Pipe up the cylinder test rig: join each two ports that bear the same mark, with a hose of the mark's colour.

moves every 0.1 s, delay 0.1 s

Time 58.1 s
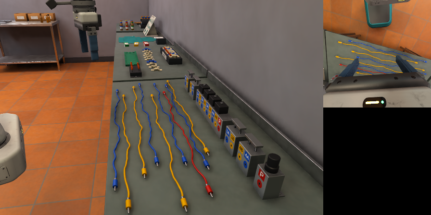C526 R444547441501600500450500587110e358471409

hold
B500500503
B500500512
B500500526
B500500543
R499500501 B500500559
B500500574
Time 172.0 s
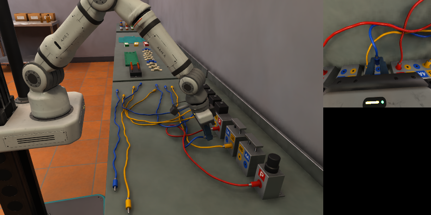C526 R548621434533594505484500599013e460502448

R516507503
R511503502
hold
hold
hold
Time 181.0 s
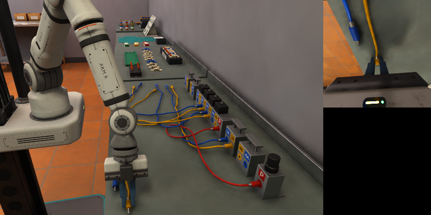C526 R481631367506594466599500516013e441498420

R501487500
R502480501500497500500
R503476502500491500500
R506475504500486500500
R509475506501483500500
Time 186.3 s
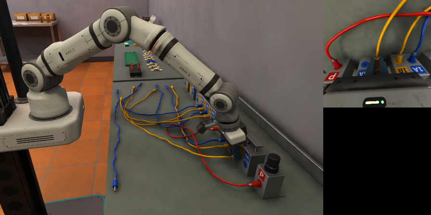C526 R565624411530595506484499599013e472523435

hold
hold
R511500501
R505500500
R500500500
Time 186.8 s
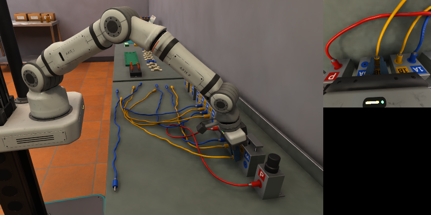C526 R565624411531595506484499599013e472523435

R497500499
R496499499
R496499499
hold
hold
R499499500500500500500
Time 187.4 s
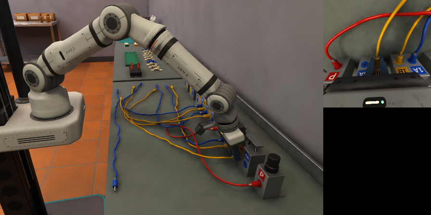C526 R565624411534594505484500599013e471520435

hold
hold
hold
R500499500
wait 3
R500500500500500500511
hold
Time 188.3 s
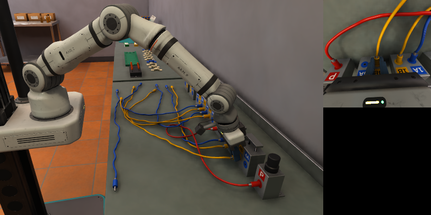C526 R565624411534594505484500599013e471521436

hold
hold
R498498500
R494491499
R489483497
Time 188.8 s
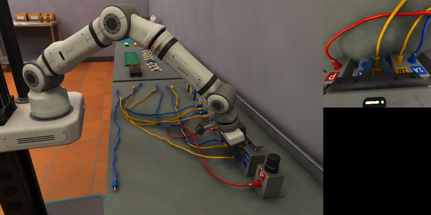C526 R565624411534594505484500599024e471520436

R481477496500503500500
R475477495500507500500
R469481493500512500500
R464488492500516501500
R461494490500519501500
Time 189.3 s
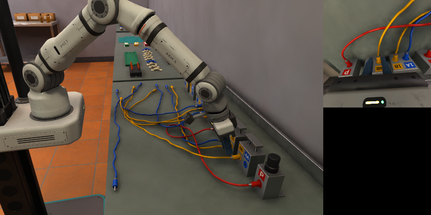C526 R555614408535594502494500600024e462508437

R461497490500520500500
R461499490500519500500
R460500490500519501500
R460500490500519501500
R461500490500519500500
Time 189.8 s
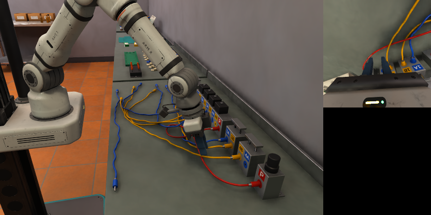C526 R535612403533594491528500596024e451497438

R461500490500519500500
R460500490500519501500
R461499490500519501500
R461499490499520500500
R461500490499520500500
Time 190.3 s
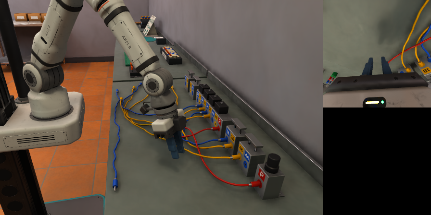C526 R514612398528594481558499581024e442490439

R460500490500519501500
R461499490500519501500
R461500490500520500500
R461500490500520500500
R461501490500519500500
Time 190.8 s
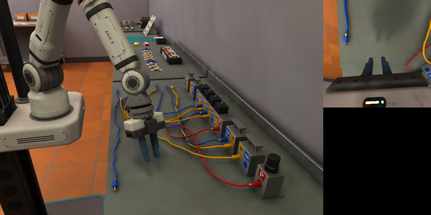C526 R494612393520594472582500557024e433485440

R462503490499519501500
R465506491499518501500
R470508492500516500500
R475510494500513500500
R480513495500511500500
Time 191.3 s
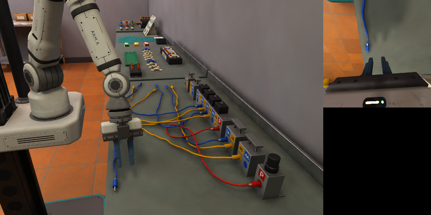C526 R476615388510594467596500528024e428483438

R486514497500508501500
R491512498
R494509499500502500500
hold
hold
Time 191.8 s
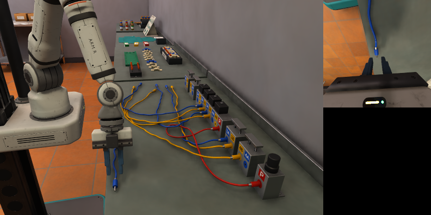C526 R469621386505594467599500516024e430485434

R500500500
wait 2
R500501500
R501508500
R501515500
R501519500
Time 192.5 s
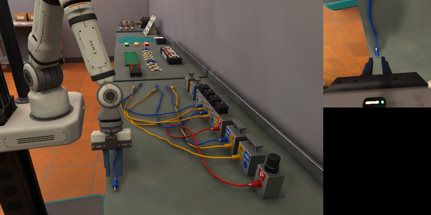C526 R468622386506594467599500516024e431486433

R500518500
R500515500
R500511500
hold
R500501500
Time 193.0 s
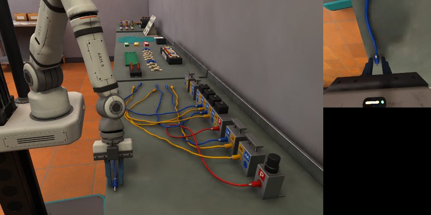C526 R469631386505594467599500516024e437490429

hold
R500500500500500500476
hold
hold
hold
hold
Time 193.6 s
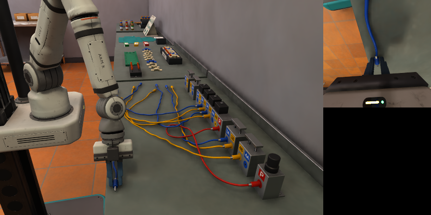C526 R469631386505594467599500516014e437491429

hold
R500496500
R500488500
R501478500500497500500
R503471500500491500500
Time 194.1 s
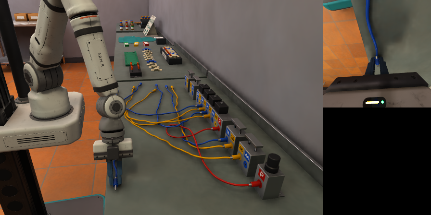C526 R469629386505594467599500516013e435489430

R511471501500486500500
R522476503500483500500
R532483505500481500500
R536490505500480500500
R537495505500479500500
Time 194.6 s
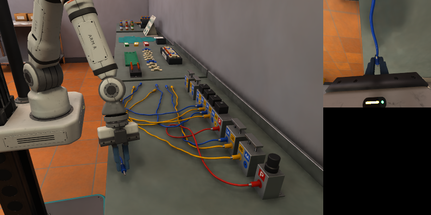C526 R477617387513594468592500539013e429484436

R538498505500479500500
R539500506501479500500
R538500506501480500500
R538500505500480500500
R538500506500480499500
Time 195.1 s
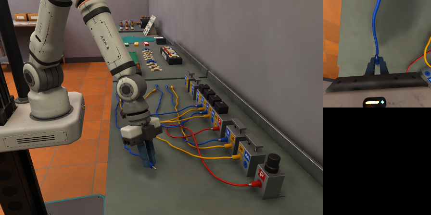C526 R497615390523594476572500569013e435487436

R538501506500479499500
R538500505500479500500
R538500505500480500500
R538500506501480500500
R538500506501480499500
